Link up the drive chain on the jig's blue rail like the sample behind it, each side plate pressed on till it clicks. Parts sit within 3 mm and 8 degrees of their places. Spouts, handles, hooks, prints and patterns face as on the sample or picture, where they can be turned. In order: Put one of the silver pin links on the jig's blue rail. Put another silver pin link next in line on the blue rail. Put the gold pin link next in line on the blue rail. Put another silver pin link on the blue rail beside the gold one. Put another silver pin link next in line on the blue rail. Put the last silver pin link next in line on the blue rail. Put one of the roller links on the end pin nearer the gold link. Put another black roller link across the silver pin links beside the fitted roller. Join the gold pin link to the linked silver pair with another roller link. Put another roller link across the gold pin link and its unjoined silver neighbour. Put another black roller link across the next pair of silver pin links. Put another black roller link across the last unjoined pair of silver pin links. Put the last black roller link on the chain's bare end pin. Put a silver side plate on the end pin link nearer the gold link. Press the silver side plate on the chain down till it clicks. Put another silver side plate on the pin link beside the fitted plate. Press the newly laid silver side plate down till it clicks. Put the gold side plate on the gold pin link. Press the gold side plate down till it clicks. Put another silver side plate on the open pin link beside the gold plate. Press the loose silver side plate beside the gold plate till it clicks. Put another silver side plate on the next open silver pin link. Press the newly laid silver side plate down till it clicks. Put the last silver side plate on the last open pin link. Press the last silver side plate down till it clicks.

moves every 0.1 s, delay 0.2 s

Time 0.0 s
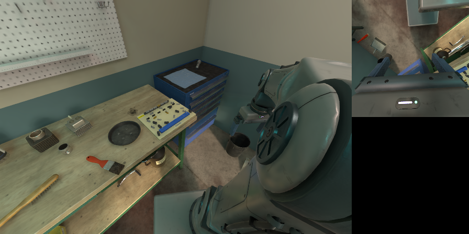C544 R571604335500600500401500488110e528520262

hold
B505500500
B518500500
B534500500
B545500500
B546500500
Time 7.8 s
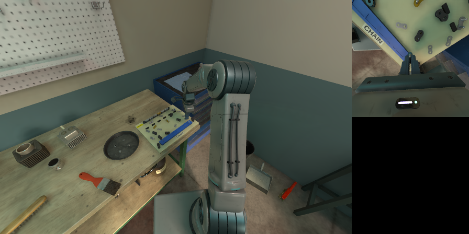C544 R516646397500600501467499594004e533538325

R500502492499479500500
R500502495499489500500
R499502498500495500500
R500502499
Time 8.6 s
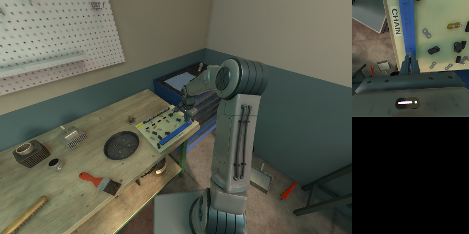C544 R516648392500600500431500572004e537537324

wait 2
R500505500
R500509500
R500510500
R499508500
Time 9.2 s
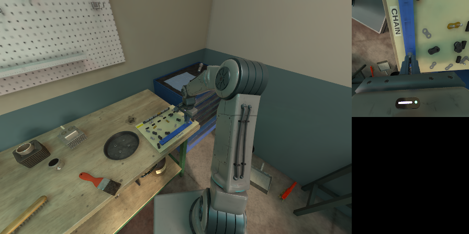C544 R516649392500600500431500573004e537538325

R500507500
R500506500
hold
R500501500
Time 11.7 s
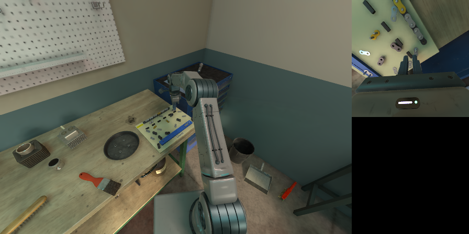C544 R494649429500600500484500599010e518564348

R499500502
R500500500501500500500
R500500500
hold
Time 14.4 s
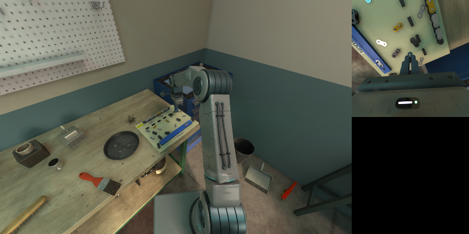C544 R501644410500600501457499590004e527544332

R515504459499484500500e515482476
R512504469499488500500
R507504480500492500500
R503502489500496500500
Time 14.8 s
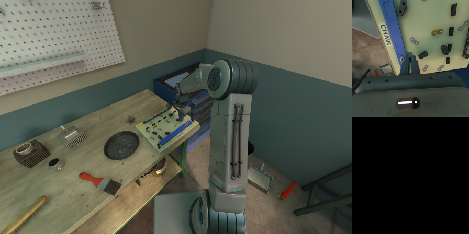C544 R508645391500600500435500576004e533536322

R502502496
R501503499
hold
hold
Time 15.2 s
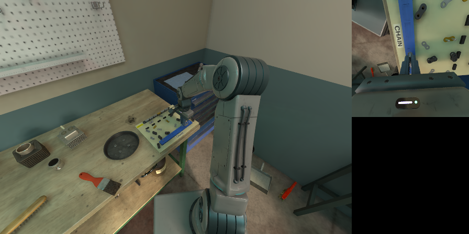C544 R509646387500600500431500573004e534535320

hold
R500504500
R500509500
R500510500
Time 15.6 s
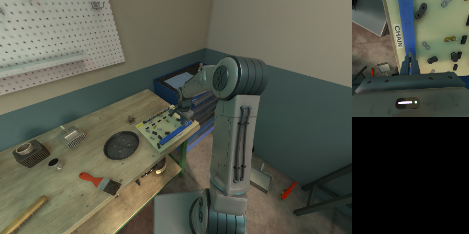C544 R509647386500600500432500573004e533535320

R500508501
R500506500
R500506500
hold
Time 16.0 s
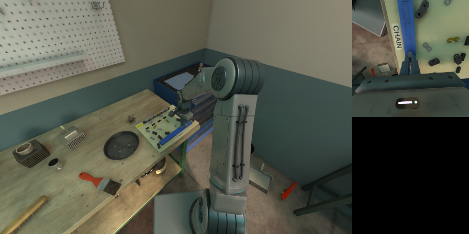C544 R509651386500600500432500573004e533536322

hold
R500502500500499500510
R500502500500499500507
R500501500500500500500
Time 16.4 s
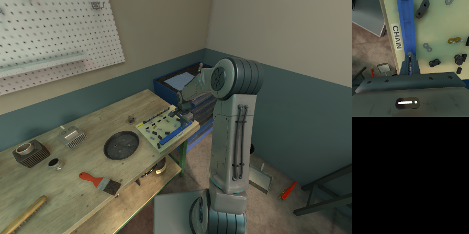C544 R509652387500600500431500573014e533536323

hold
R500498500
R500495500
R499491501500499500500
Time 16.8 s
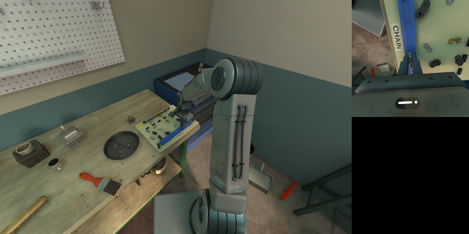C544 R509652386500600500431500573011e533536323

R497489502500495500500
R494490504500488500500
R489493507500479500500
R484496510500471499503
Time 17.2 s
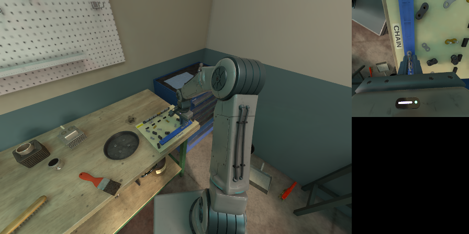C544 R508648387500600500425500567011e533536322

R480497512500464499500
R478497513500459500496e505512516
R477499515500457500500
R477501515500456500500
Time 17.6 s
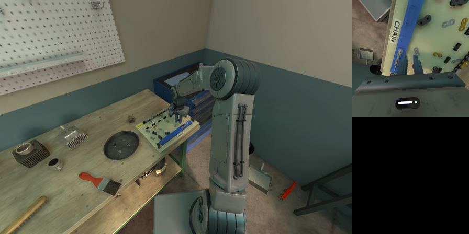C544 R500646392500600500402500522010e534539327

R476503514500457500500
R478503513500460500500
R481504512500465500500
R484504510501470500500
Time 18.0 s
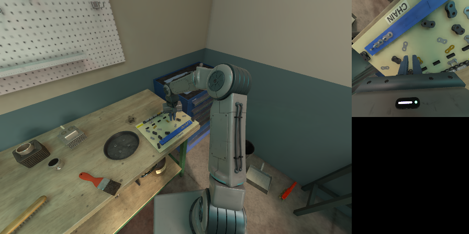C544 R490647398500600500408500461010e534546335

R487504508501476500500
R491503506500482500500e502511510
R494502504500489500500
R498501502500495500500
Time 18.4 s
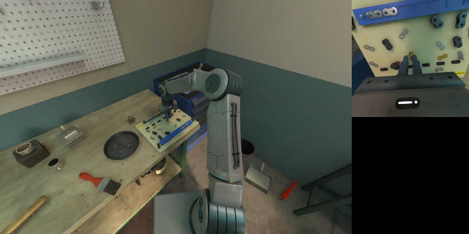C544 R484649402501600500429500430010e534552340

R498500500500498501500
R499500500
R501500500500500500500
hold
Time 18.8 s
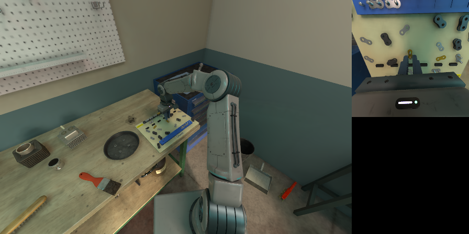C544 R484649402500600500432500426010e534553341

R500500500
hold
R500505500
R500513500
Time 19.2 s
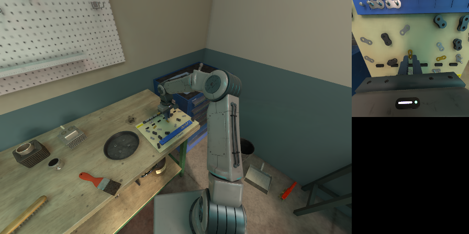C544 R484649403500600500432500426010e534553341

R500515500
R500510500
R500505500
hold
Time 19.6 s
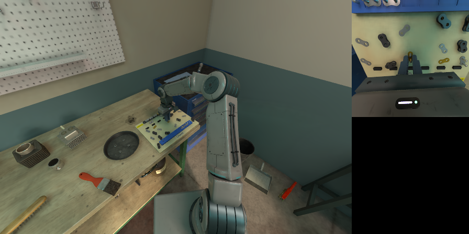C544 R484654402500600500432500426010e534554342

R500500500
R500499500500500500490
hold
hold
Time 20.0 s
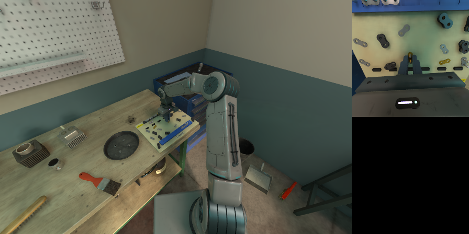C544 R484655403500600500432500426004e534555343

hold
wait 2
R500487500
R500476499500501500500
R502477497500505500500
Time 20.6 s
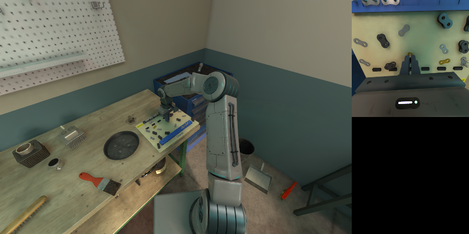C544 R484653402500600500432500426004e534554342

R505486494500511500500
R509493490500521500500
R512495486500530500500
R515497483500536500500
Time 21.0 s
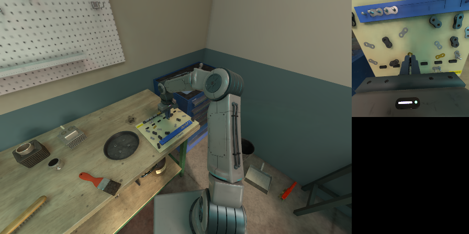C544 R486646400500600500421500439004e534548337

R517498482500540500500e501482481
R518498480499543500500
R518499480499544500500
R517501480500543500500
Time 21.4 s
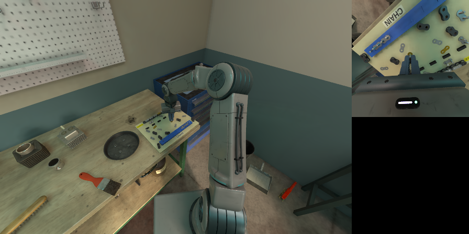C544 R493645393500600500400500492004e534541329

R516503482500540500500
R515503484500535500500
R512503487500530500500
R510503489500524500500
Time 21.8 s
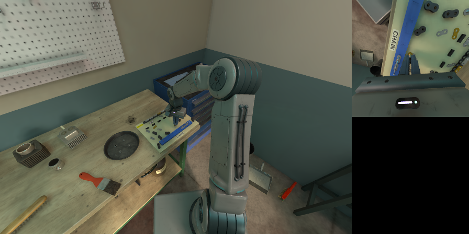C544 R499646385500600500413500549004e531535321

R508502492500518500500
R505501495500511500500
R502501497500506500500
R501502499
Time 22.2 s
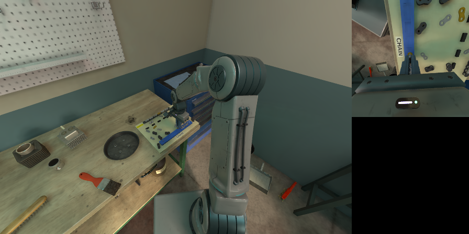C544 R503647381500600500430500571004e530533317

R500503500
R500502500
hold
hold
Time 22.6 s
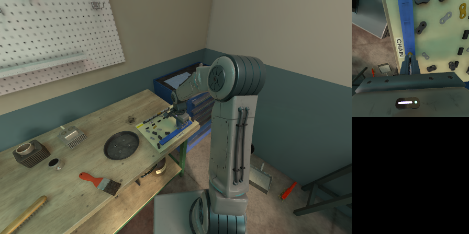C544 R503648381500600500431500573004e530533318

R500504500
R500509500
R500510500
R500509500
R500507500
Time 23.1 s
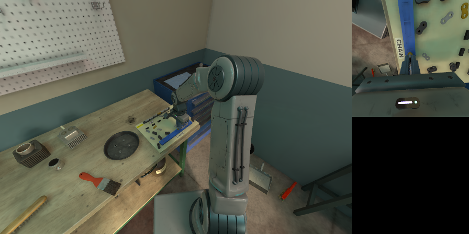C544 R503650381501600500431500572004e530534319

R500506500
hold
hold
R500501500500500500510
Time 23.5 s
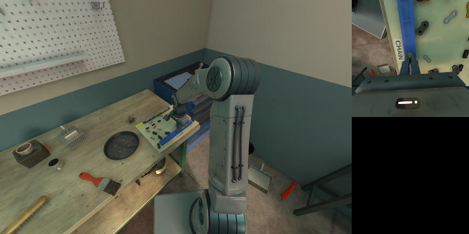C544 R503653381501600500431500572004e530535321

R500501500500500500507
hold
hold
R500499500
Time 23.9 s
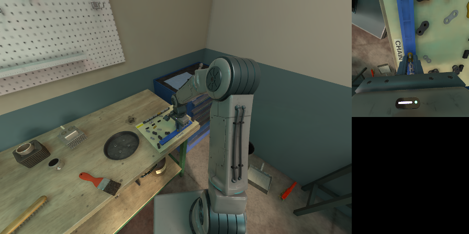C544 R503653381500600500431500572011e530535321

R500494500
R499489500
R491487503e501499497
R480489507
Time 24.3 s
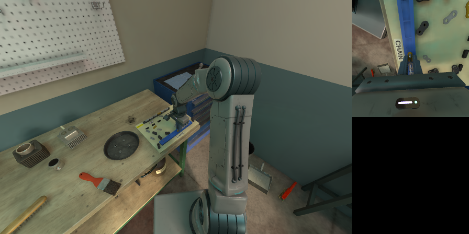C544 R503651381500600500431500572011e530534319

R466492513
R454494518500499500503
R446498521
R443500522500498501496
